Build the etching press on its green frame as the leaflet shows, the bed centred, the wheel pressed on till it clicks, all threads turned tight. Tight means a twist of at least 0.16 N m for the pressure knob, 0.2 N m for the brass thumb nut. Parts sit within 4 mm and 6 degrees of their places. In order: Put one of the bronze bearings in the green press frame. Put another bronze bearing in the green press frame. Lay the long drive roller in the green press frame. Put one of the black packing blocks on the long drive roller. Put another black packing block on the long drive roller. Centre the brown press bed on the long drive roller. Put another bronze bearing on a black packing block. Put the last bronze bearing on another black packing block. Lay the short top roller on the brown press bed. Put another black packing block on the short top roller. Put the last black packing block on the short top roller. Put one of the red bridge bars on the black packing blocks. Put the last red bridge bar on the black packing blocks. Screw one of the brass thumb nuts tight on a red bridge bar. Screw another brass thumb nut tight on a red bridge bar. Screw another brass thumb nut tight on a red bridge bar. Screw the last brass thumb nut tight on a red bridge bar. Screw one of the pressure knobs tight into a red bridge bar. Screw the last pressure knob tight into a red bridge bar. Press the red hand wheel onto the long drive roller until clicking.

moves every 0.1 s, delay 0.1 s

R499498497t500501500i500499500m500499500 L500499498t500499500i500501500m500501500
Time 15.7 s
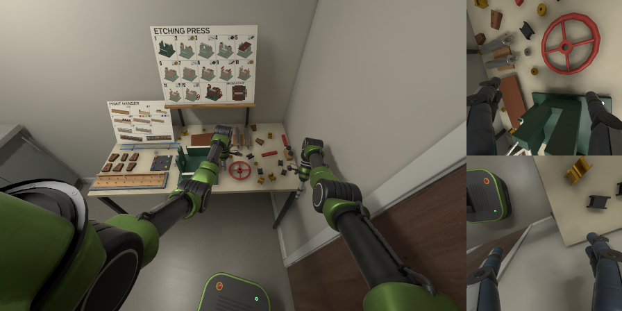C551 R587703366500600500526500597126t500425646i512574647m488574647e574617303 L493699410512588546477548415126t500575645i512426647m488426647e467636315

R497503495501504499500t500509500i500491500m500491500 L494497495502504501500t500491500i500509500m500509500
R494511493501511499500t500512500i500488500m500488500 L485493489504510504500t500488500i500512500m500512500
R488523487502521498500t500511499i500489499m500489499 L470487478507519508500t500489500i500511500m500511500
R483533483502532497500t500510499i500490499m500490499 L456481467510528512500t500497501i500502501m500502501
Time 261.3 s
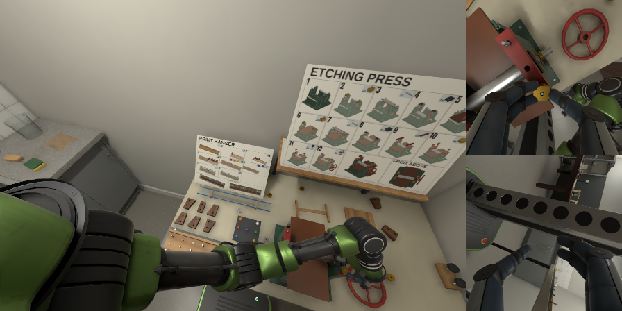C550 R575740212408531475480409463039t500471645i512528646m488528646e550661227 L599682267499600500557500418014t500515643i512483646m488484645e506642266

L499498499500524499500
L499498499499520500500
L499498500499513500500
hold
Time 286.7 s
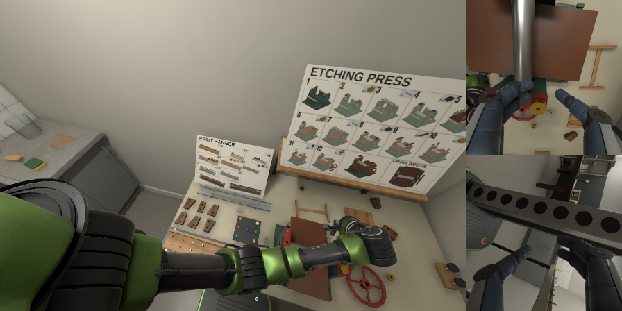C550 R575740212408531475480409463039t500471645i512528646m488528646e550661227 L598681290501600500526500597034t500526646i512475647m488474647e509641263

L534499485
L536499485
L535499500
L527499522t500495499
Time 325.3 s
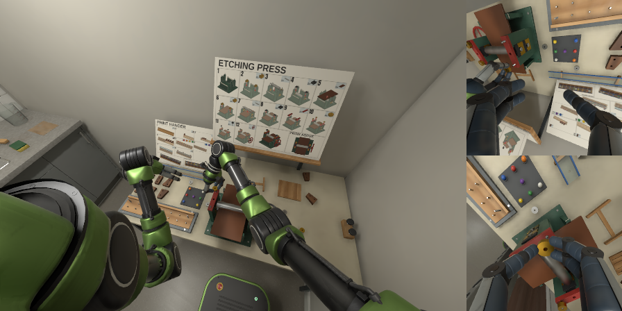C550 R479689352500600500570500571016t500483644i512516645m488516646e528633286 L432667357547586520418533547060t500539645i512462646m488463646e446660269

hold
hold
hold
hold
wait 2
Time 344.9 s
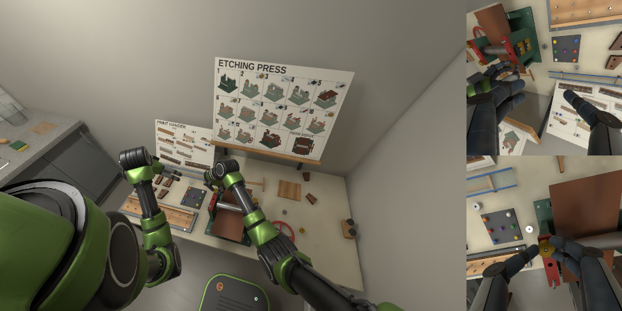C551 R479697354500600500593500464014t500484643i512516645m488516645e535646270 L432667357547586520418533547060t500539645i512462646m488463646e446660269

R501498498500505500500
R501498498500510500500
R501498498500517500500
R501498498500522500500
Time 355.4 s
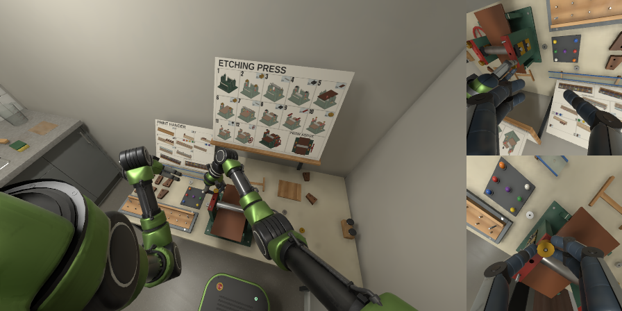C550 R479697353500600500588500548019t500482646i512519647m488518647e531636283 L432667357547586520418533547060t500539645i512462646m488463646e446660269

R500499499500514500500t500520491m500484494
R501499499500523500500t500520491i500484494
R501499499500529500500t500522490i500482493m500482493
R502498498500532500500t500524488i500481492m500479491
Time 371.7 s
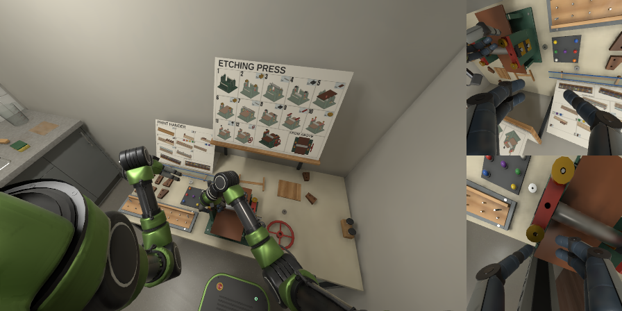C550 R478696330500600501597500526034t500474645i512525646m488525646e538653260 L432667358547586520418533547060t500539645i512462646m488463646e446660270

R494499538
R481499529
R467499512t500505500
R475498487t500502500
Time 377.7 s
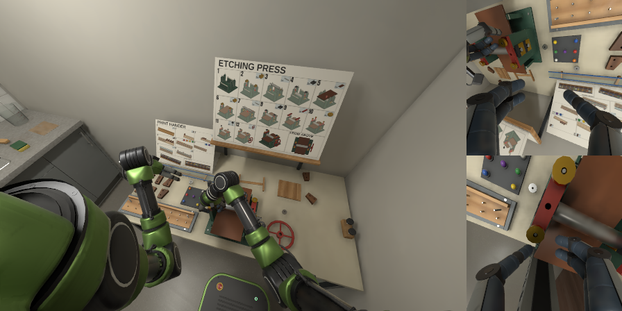C550 R478696330500600500597500526034t500474645i512525647m488524646e538653260 L432667358547586520418533547060t500539645i512462646m488463646e446660270

R494499537
R481499528t500504499
R465499515t500506499i500501500
R464499503t500502500
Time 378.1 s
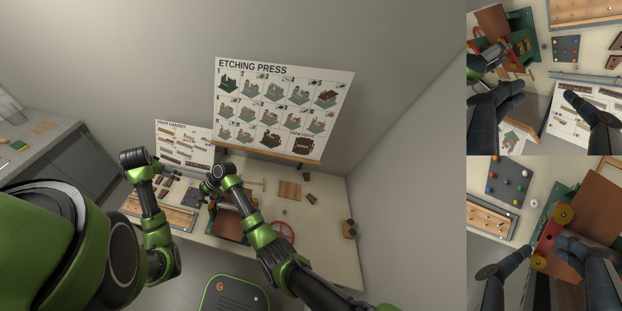C551 R474697340500600500597500526035t500473645i512525647m488525646e534647268 L433667357547586520418533547060t500539645i512462646m488463646e446660269

hold
hold
R498498498
hold
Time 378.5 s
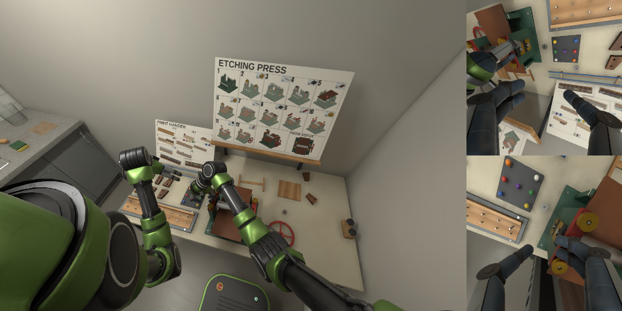C550 R466696341501600500597499526034t500474645i512525647m488525646e529644272 L433667357547586520418533547060t500539645i512462646m488463646e446660269

R501499499
R507499491
R517499475
R520500459
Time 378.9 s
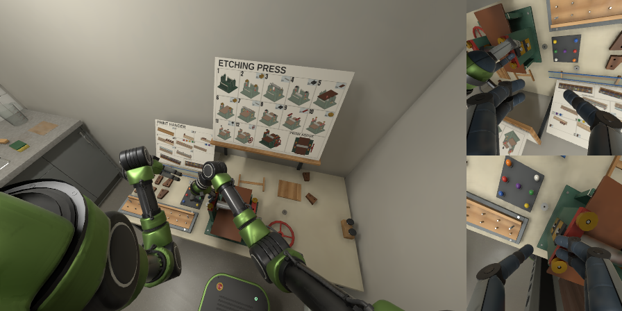C551 R467696340500600500597500526034t500474645i512525647m488525646e529644271 L432667357547586520418533547060t500539645i512462646m488463646e446660269

R515500446
R516500453m500494499
R529499479m500495499
R529499507i500492499m500498500
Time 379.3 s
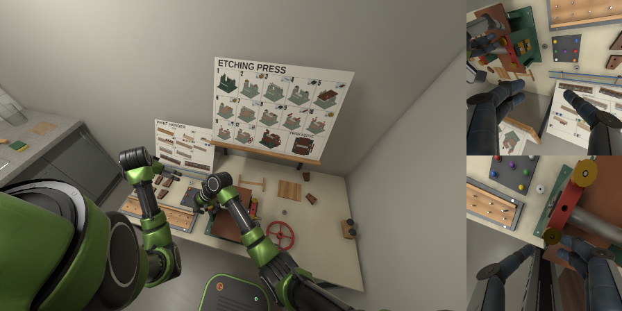C551 R472696326500600501597500526036t500474645i512529647m488526646e535652259 L432667357547586520418533547060t500539645i512462646m488463646e445660269

R514500526i500497499
R499501535i500499500
R496500539
R489499535
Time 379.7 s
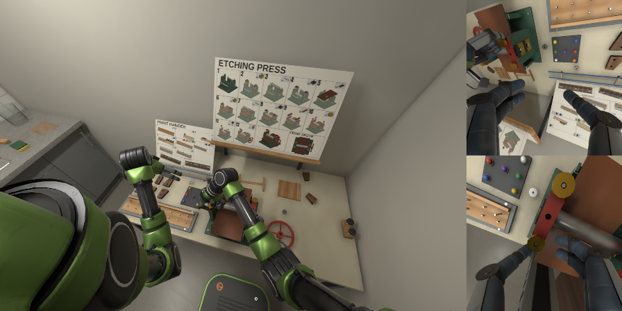C550 R477697334500600500597500526037t500470646i512525646m488525646e537651262 L432667358547586520418533547060t500539645i512462646m488463646e446660270

R471499522
R468498500
R485498476
R504499458
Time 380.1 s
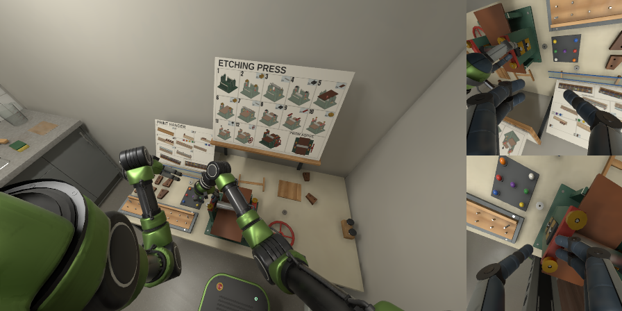C551 R469696340501600500597500526034t500474645i512525647m488525646e531645270 L432667357547586520418533547060t500539645i512462646m488463646e446660269

R509499446
R515500454m500494499
R530499480m500495499
R530499507i500491498
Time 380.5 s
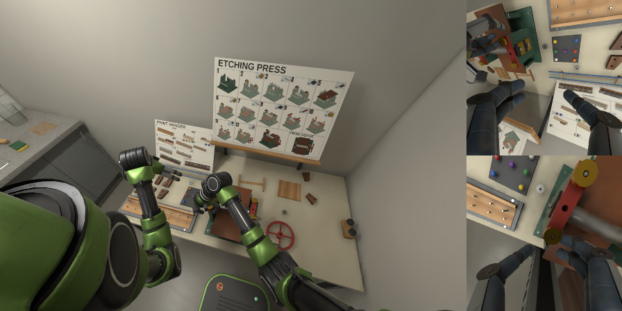C550 R472696326500600501597500526036t500474645i512529647m488526647e535652259 L432667357547586520418533547060t500539645i512462646m488463646e445660269

R514500526i500497499
R498500534i500499500m500500501
R496500539
R489499534
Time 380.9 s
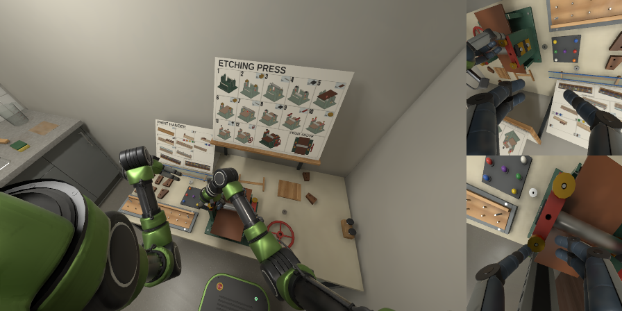C550 R477697334500600500597500526037t500471646i512525646m488525647e537651263 L432667357547586520418533547060t500539645i512462646m488463646e446660270

R472499522m500500499
R468498500m500500499
R486498477
R504499458
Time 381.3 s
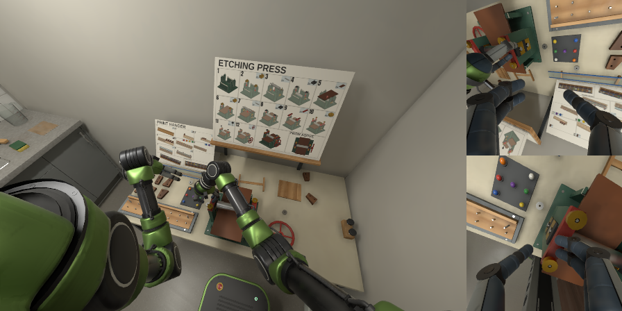C551 R469696340501600500597500526034t500474645i512525647m488525646e531645270 L432667357547586520418533547060t500539645i512462646m488463646e446660269

R509499446
R515500453
R530499480m500495499
R530499507i500492498m500498500
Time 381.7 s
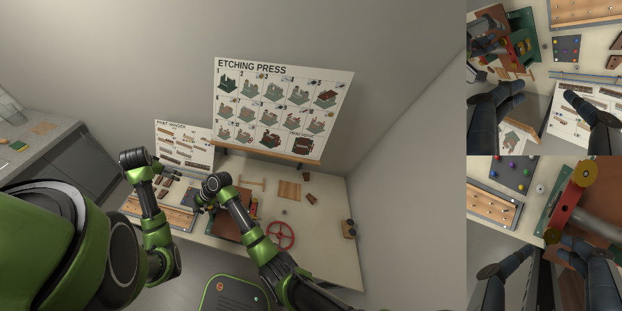C551 R472696326500600501597500526036t500474645i512529647m488526646e535652259 L432667357547586520418533547060t500539645i512462646m488463646e445660269

R514500526i500497499
R498500534i500499500
R496500539
R489499534
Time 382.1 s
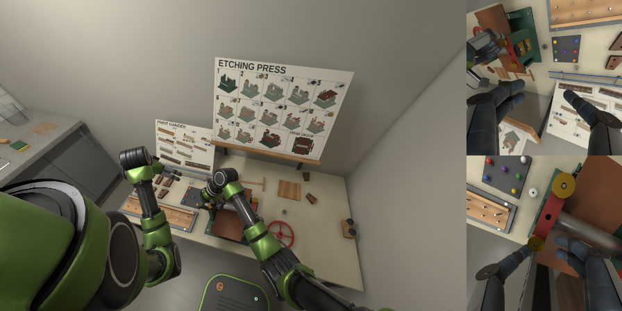C550 R477697334500600500597500526037t500471646i512525646m488525646e537651262 L432667357547586520418533547060t500539645i512462646m488463646e446660270

R472499522
R468498500
R486498477
R504499458
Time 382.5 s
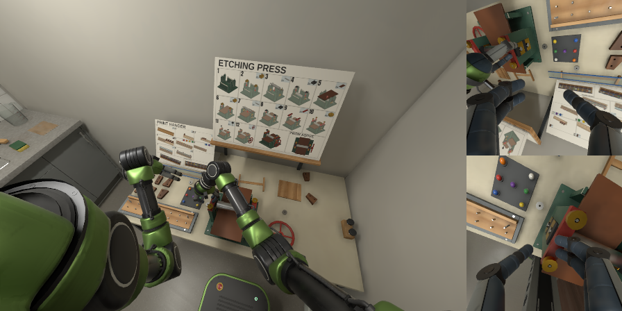C551 R469696340501600500597500526034t500474645i512525647m488525646e531645270 L432667357547586520418533547060t500539645i512462646m488463646e446660269

R509499446
R515500453
R530500479m500495499
R530499506i500491498m500499500
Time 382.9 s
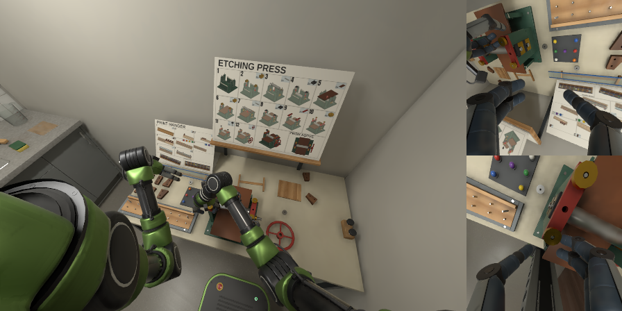C551 R472696326500600501597500526036t500474645i512529648m488525647e535652259 L432667357547586520418533547060t500539645i512462646m488463646e446660268

R514499525i500497499
R494500526
R484500516i500501500
R485499506500497500500
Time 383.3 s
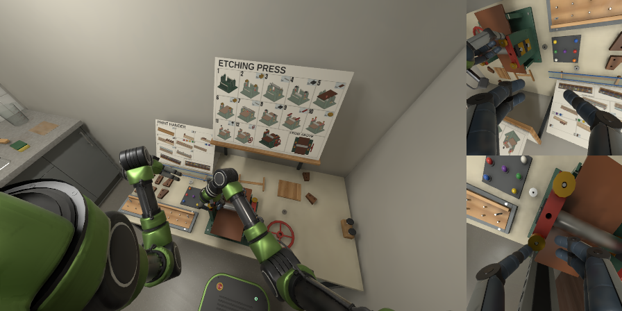C550 R476697333500600500597500526035t500473646i512524646m488525647e537651262 L432667357547586520418533547060t500539645i512462646m488463646e446660270

R491498499500492500500
R497498497501484501500
R500498497501477500500
R501500497500473500500
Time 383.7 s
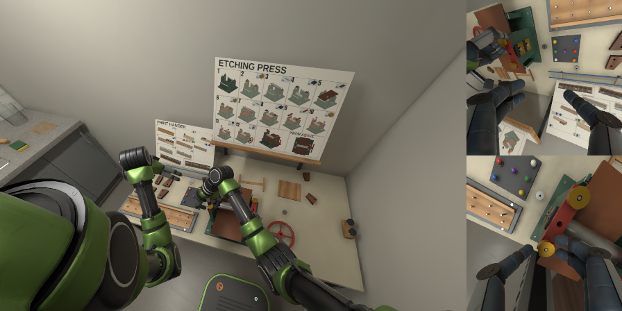C550 R473696333500600500593500536034t500474645i512525646m488525647e534649265 L433667357547586520418533547060t500539645i512462646m488463646e446660269

R501501499500472500500
R501502499499477500500
R501501499500485500500
hold
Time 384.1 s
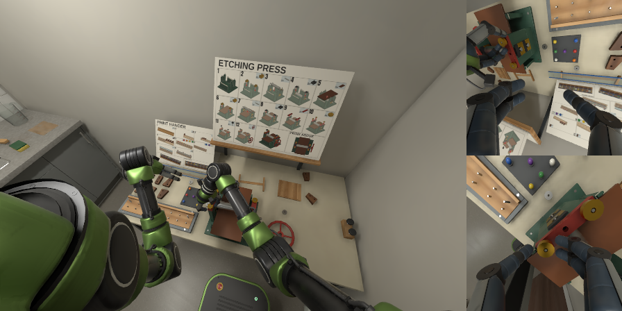C550 R473697333500600500579500561034t500474645i512525646m488525647e532646269 L432667357547586520418533547060t500539645i512462646m488463646e446660269

hold
hold
hold
R501499499500501500500t500504500i500497500m500496500
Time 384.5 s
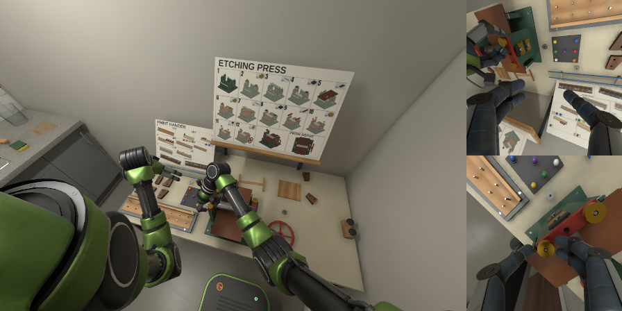C550 R473697333500600500577500564034t500474645i512525646m488525647e531646270 L432667357547586520418533547060t500539645i512462646m488463646e446660269

Rt500511500i500489500m500489500
R501499499500502500500t500508498i500494499m500494499
R501499499500502500500t500502500i500499500m500497500
R501499498500503500500t500504499i500498500m500496499
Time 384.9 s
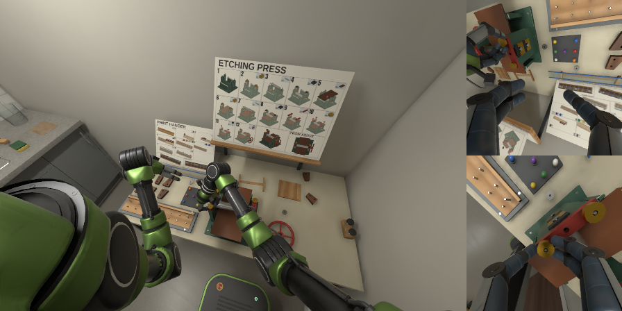C550 R474697333500600500578500563021t500481645i512519646m488519647e531646270 L432667357547586520418533547060t500539645i512462646m488463646e446660269

R501499499500503500500t500517493i500487496m500486495
R500499499500508500500t500525488i500481493m500480492
R500499499500514500500t500520491i500485495m500484494
R501499499500522501500t500522490i500484494m500481493
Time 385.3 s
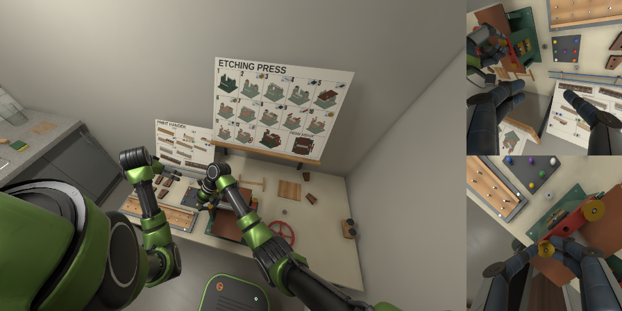C550 R473697333500600500581500559017t500483644i512517646m488517646e532646269 L432667357547586520418533547060t500539645i512462646m488463646e446660269

R501499499500529501500t500525488i500482493m500478491
R501499498500532501500t500527485i500480491m500475489
R501499497500531500500t500530483i500479490m500472487
R501499497500522500500
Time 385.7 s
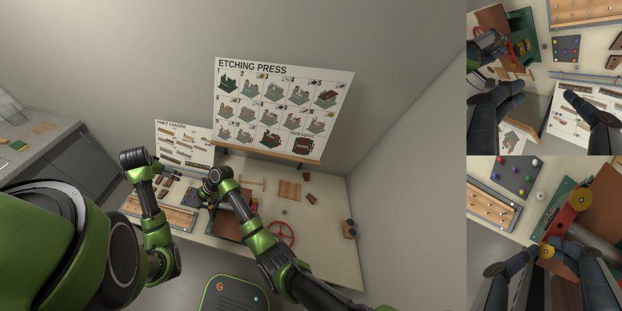C551 R473697333500600500595500531015t500484644i512514645m488519647e534649265 L433667357547586520418533547060t500539645i512462646m488463646e446660269

Rt500529484i500481491m500471486
hold
hold
hold
